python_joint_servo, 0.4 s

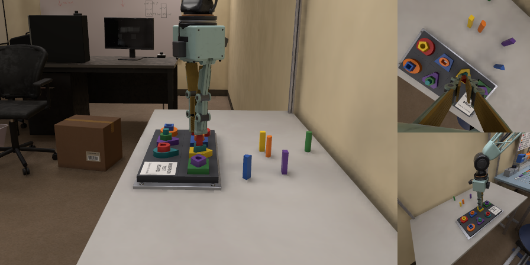R joints -18 33 100 -1 48 22, 757 230 107, 0 -2 -100, -5 -100 2, 14. Torso joints 30. Base. Camera 246 -591 378, 51 81 -29, 85 -53 1
arm.servo_j([-0.315, 0.571, 1.745, -0.025, 0.835, 0.381])
arm.gripper.move(0.014)
torso.move(0.030)
base.move(0.000, 0.000, 0.000)

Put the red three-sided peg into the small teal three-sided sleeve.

arm.servo_j([-0.315, 0.579, 1.753, -0.026, 0.817, 0.382])
arm.gripper.move(0.008)
